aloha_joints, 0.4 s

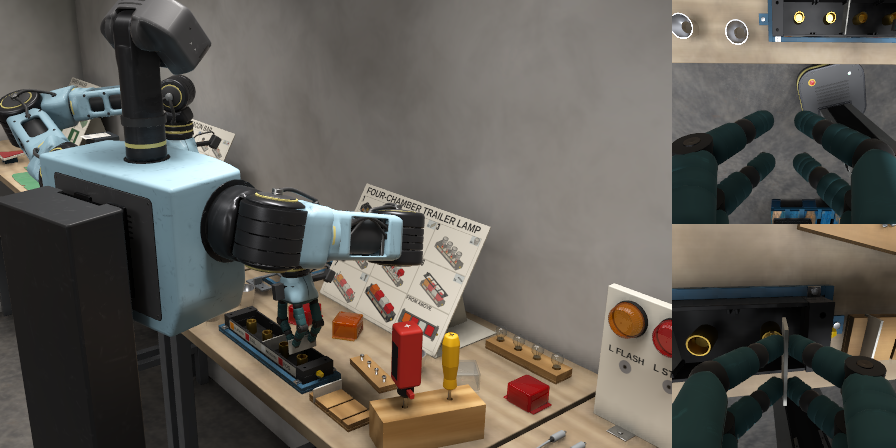R joints 75 11 -99 92 -104 86 7, 387 0 944, -5 -14 -99, -25 -96 14, 0, tips 19 -5 130, 19 8 130, -19 7 130, -19 -6 130. L joints 142 77 -121 134 -68 97 -49, 330 264 1195, 0 0 -100, -25 -97 0, 14, tips 19 15 131, 19 -15 131, -19 -14 131, -19 15 131. Torso joints 821. Base. Camera -641 -935 1666, 73 60 -33, 63 -77 -1
[2.477, 1.337, -2.104, 2.341, -1.189, 1.688, -0.854, 0.12, 0.019, 0.015, 0.131, 0.019, -0.015, 0.131, -0.019, -0.014, 0.131, -0.019, 0.015, 0.131, 1.301, 0.197, -1.735, 1.597, -1.815, 1.507, 0.128, 0.00, 0.019, -0.005, 0.130, 0.019, 0.008, 0.130, -0.019, 0.007, 0.130, -0.019, -0.006, 0.130, 0.821, 0.000, 0.000, 0.000]

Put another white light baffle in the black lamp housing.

[2.477, 1.335, -2.103, 2.341, -1.186, 1.687, -0.851, 0.13, 0.019, 0.015, 0.130, 0.019, -0.015, 0.131, -0.019, -0.016, 0.131, -0.019, 0.016, 0.131, 1.280, 0.053, -1.731, 1.410, -1.819, 1.487, 0.080, 0.00, 0.019, 0.009, 0.123, 0.019, -0.013, 0.118, -0.019, -0.015, 0.118, -0.019, 0.014, 0.118, 0.821, 0.000, 0.000, 0.000]
